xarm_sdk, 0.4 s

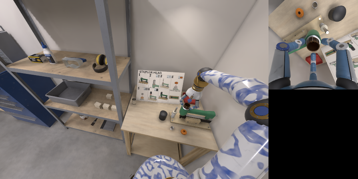R 553 -48 198, 0 0 -100, 81 59 0, 52, tips 0 -34 147, 29 17 147, -30 17 146. Head 18 42. Camera 20 177 732, 71 23 -67, 31 -95 0
arm.set_servo_cartesian([552.5, -47.7, 197.7, 179.8, 0.0, 126.0])
arm.set_gripper_position(313)
arm.move_thumb(0.0, -34.0, 146.6)
arm.move_index(29.4, 17.0, 146.7)
arm.move_middle(-29.8, 17.4, 146.3)
head.move(18.1, 42.0)

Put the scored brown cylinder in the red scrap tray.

arm.set_servo_cartesian([552.6, -48.1, 185.8, 179.7, 0.0, 126.0])
arm.set_gripper_position(300)
arm.move_thumb(0.0, -32.5, 146.6)
arm.move_index(27.7, 15.9, 146.7)
arm.move_middle(-27.8, 16.0, 146.3)
